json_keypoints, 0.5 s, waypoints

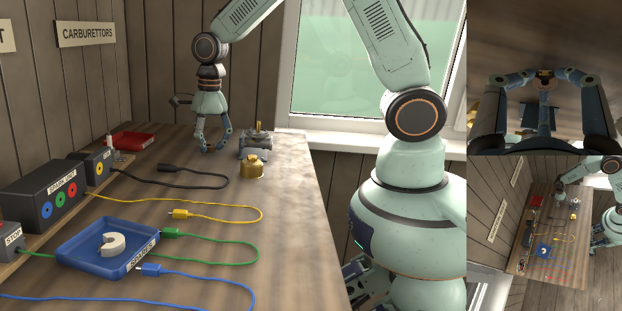R 417 -142 22, 1 0 -100, -45 -89 0, 38, tips 0 -25 147, 24 14 146, -24 14 146. Base. Camera 403 728 325, -6 -93 -36, -100 5 4
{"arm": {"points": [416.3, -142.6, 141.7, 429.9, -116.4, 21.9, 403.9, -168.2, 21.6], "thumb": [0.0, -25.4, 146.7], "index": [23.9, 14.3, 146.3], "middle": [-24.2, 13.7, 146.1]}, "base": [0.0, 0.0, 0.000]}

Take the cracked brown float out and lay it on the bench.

{"arm": {"points": [416.0, -142.6, 136.2, 431.1, -114.1, 16.4, 402.6, -170.5, 16.0], "thumb": [0.0, -28.8, 146.6], "index": [27.0, 16.3, 146.3], "middle": [-27.3, 15.9, 146.1]}}
